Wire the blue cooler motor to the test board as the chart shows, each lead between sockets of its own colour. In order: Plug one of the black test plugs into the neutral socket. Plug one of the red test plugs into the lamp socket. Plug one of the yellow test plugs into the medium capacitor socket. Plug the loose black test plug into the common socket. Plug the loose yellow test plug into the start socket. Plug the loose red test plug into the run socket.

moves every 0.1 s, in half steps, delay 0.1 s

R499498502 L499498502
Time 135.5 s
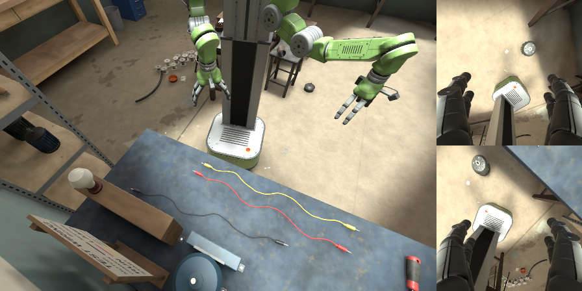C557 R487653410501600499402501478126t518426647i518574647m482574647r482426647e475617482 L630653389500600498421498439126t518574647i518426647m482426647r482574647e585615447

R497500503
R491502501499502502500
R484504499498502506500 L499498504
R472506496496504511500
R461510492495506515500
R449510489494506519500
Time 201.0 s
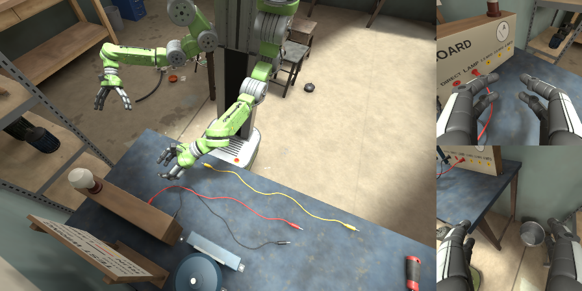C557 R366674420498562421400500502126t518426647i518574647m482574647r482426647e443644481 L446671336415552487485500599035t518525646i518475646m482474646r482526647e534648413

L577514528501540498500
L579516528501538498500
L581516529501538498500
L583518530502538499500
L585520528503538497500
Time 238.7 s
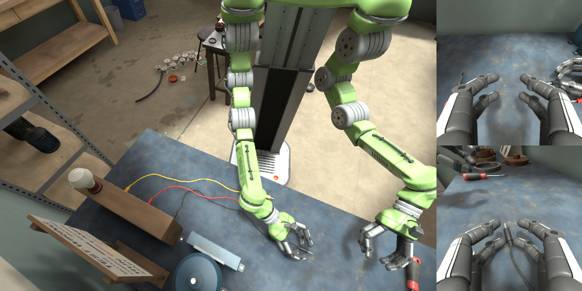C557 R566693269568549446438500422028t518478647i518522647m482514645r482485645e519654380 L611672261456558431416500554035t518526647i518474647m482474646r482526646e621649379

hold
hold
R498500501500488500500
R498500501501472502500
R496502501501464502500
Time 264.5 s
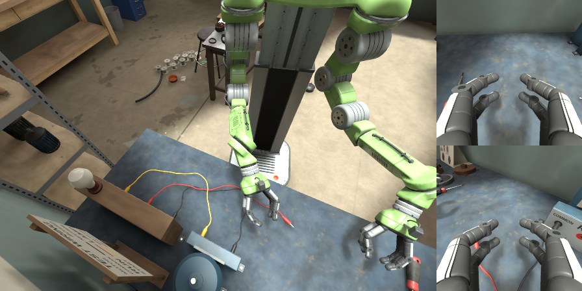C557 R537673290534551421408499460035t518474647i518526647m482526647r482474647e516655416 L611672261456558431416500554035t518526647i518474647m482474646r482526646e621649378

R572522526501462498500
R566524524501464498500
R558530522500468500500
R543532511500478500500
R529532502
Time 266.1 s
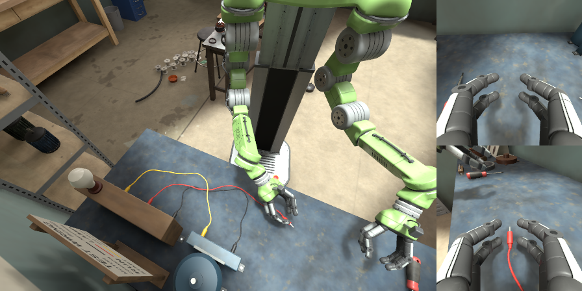C557 R557690295557550434424500435020t518482646i518519646m482519646r482481646e517660413 L611672261456558431416500554035t518526647i518474647m482474646r482526646e621649378

R499526502t500499500i500499500m500499500r500501500
R499516502t500497502
R499508502t500493502
hold
Rm500504502r500496502
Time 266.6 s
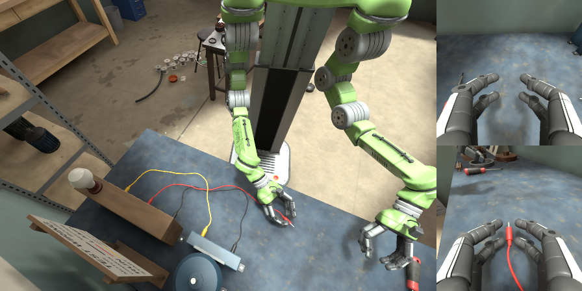C557 R557692294557549434424500435021t518481647i518518646m482516646r482484645e517661413 L611672261456558431416500554035t518526647i518474647m482474646r482526646e621649378

Rr500495502
Rm500505502
Rm500491500r500511499
Rm500480491r500519491
Rm500481491r500519491
Rm500486492r500512493
Rm499490495r500510495
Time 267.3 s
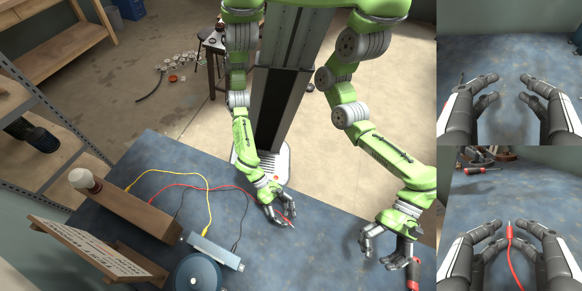C557 R557693294556549434424500435022t518481647i518519646m482510644r482492643e517661413 L611672261456558431416500554035t518526647i518474647m482474646r482526646e621649378

Rm499491496
Rm499491496
Rm498491496r501509496
Rm498491496r501509496
Rm498492497r501509496
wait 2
Rm500481490r500517490
Rr500518490
hold
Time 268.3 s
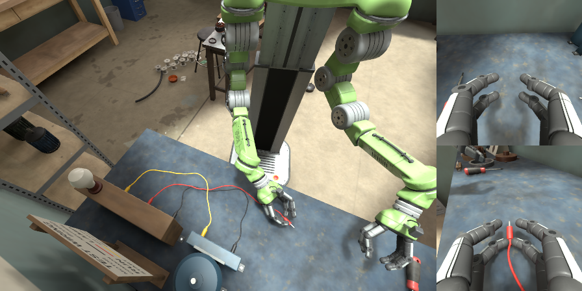C557 R557693294556549434424500435022t518481647i518519646m482510644r482492643e517661413 L611672261456558431416500554035t518526647i518474647m482474646r482526646e621649378

Rm500482491
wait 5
R499488502
R496472501500502500500
R483450493500514500500
R471440487500524500500
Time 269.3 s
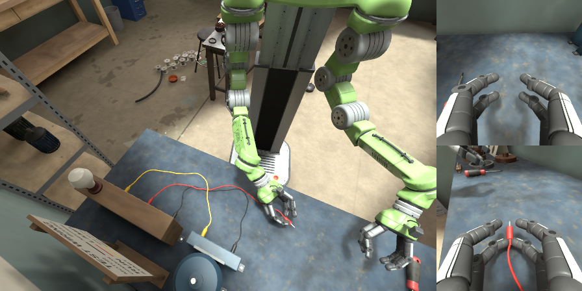C557 R555688294554550432422500438022t518481647i518519646m482510644r482492643e517659414 L611672261456558431416500554035t518526647i518474647m482474646r482526646e621649378

R460444481500532500500
R453460482500536500500
R448470484500540500500
R446474486500540500500
R445480489499540502500
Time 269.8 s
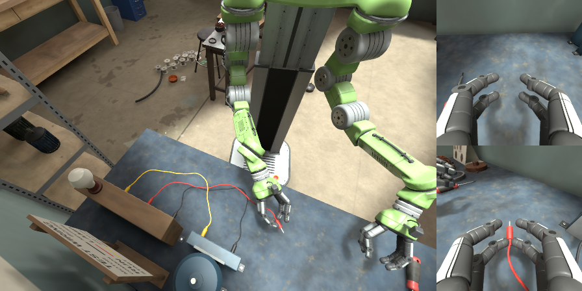C557 R541677288527550418405500469022t518481647i518519646m482510644r482492643e517656416 L611672261456558431416500554035t518526647i518474647m482474646r482526646e621649378

R442482493499538502500
R440486496500538500500
R438490498500540500500
R437492500499540502500
R436494504499540502500
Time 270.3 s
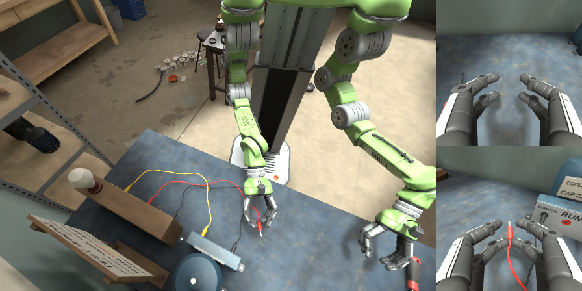C557 R524674287497550414400500504022t518481647i518519646m482510644r482492643e518654417 L611672261456558431416500554035t518526647i518474647m482474646r482526646e621649378

R436498505500540500500
R435502507500540500500
R437504508500538500500
R439506507499536502500
R441514501499532502500
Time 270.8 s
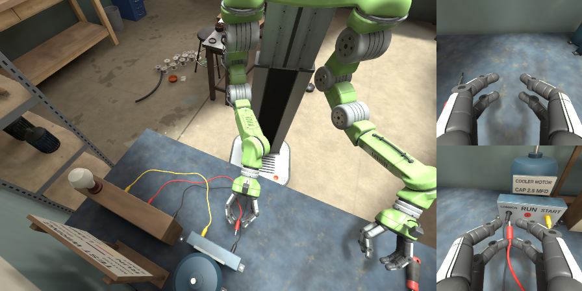C557 R508674288471550418406500534022t518481647i518519646m482510644r482492643e518655415 L611672261456558431416500554035t518526647i518474647m482474646r482526646e621649378

R446520492500524500500
R461520484500514500500
R476520482
R490512486
R495506494
